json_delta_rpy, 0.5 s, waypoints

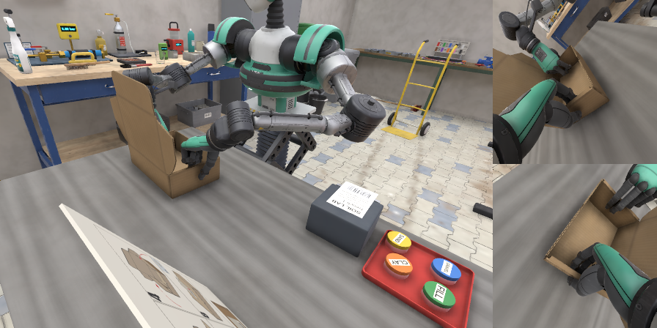R 530 -30 22, -1 -36 -93, 0 93 -36, 5, tips 15 34 123, 22 53 122, 1 55 122, -10 43 56, -22 42 51. L 529 191 44, 13 -12 -98, 1 99 -12, 4, tips 14 -38 124, 23 -56 125, 6 -57 125, -10 -42 56, -22 -42 51. Base. Camera 871 670 409, -64 -59 -49, -70 71 7

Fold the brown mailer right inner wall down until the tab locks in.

{"right": {"position": {"x": 0.7, "y": 1.2, "z": -2.5}, "rotation": {"roll": -0.8, "pitch": -0.2, "yaw": 0.1}, "grip": 0.10, "thumb": {"thumb_x": 0.0, "thumb_y": -2.5, "thumb_z": 0.2}, "index": {"index_x": 0.2, "index_y": 1.3, "index_z": 0.0}, "middle": {"middle_x": 0.1, "middle_y": 1.4, "middle_z": -0.1}, "ring": {"ring_x": -0.1, "ring_y": 0.0, "ring_z": -0.2}, "little": {"little_x": 0.3, "little_y": 0.1, "little_z": 0.0}}, "left": {"position": {"x": 0.0, "y": -0.1, "z": -7.1}, "rotation": {"roll": 0.1, "pitch": 0.4, "yaw": -0.1}, "grip": 0.00, "thumb": {"thumb_x": 2.6, "thumb_y": -19.8, "thumb_z": -8.3}, "index": {"index_x": -1.6, "index_y": 9.7, "index_z": -3.6}, "middle": {"middle_x": -0.7, "middle_y": 9.2, "middle_z": -4.4}, "ring": {"ring_x": -0.5, "ring_y": 0.5, "ring_z": 0.7}, "little": {"little_x": 0.7, "little_y": 0.9, "little_z": 0.6}}, "base": {"forward": 0.0, "left": 0.3, "turn_left": 0.0}}
